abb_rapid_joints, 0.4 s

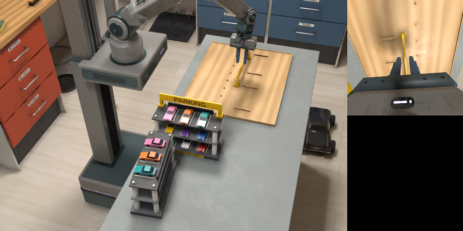R joints 9 49 41 102 -46 50 -32, 545 166 928, -1 -8 -100, -100 4 0, 22. Torso joints 590. Base. Camera 801 -1412 2041, -26 69 -67, 95 32 -4
MoveAbsJ [8.8,48.5,41.2,101.8,-45.8,50.5,-31.9], vmax, fine, tool0;
g_MoveTo 22.0;
Set_torso [589.8];
Set_base [0.0,0.0,0.0];

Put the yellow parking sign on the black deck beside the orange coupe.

MoveAbsJ [6.7,51.1,38.1,102.2,-48.9,46.8,-29.5], vmax, fine, tool0;
Set_base [0.0,-0.2,0.0];
